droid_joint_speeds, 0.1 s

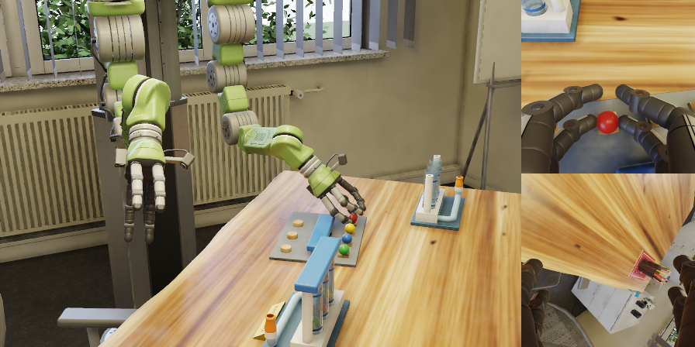R joints 30 -11 72 64 140 97 148, 556 -525 236, 50 -50 -71, 66 -30 68, 126, tips 18 -74 147, 18 74 147, -18 74 147, -18 -74 147. L joints -23 -19 39 82 125 79 -67, 573 119 41, 70 23 -68, 32 -95 0, 12, tips 18 14 145, 18 -13 144, -18 -19 146, -18 18 146. Torso joints 646. Base. Camera 1360 -1113 652, -63 70 -33, 75 66 -3

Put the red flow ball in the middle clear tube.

[0.00, 0.00, 0.00, 0.00, 0.00, 0.00, 0.00, 0.00, 0.000, 0.000, 0.000, 0.000, 0.000, 0.000, 0.000, 0.000, 0.000, 0.000, 0.000, 0.000, 0.00, 0.00, 0.00, 0.00, 0.00, 0.00, 0.00, 1.00, 0.000, 0.000, 0.000, 0.000, 0.000, 0.000, 0.000, 0.000, 0.000, 0.000, 0.000, 0.000, 0.000, 0.000, 0.000, 0.00]
